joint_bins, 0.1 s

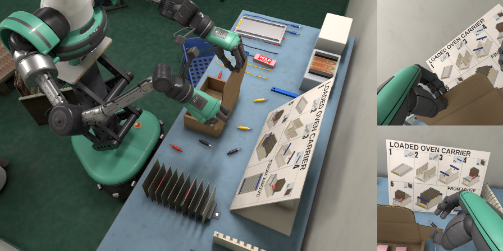R joints 73 32 -40 84 49 -77 58, 676 -144 208, 13 47 -87, 96 -28 0, 30, tips 15 24 124, 24 69 126, 6 70 125, -10 40 66, -22 39 60. L joints 79 9 -48 83 15 -84 46, 673 2 259, 39 -1 -92, -92 0 -39, 6, tips 15 -36 125, 23 -60 125, 7 -55 126, -10 -40 66, -21 -39 59. Torso joints 237. Base. Camera 862 -693 961, -26 51 -82, 90 42 -3

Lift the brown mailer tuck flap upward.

128 128 128 128 128 128 128 80 128 128 128 128 128 128 128 128 128 128 128 128 128 128 128 128 128 128 127 128 129 128 1 128 127 128 128 129 128 128 129 128 128 128 128 128 128 128 128 128 128 128
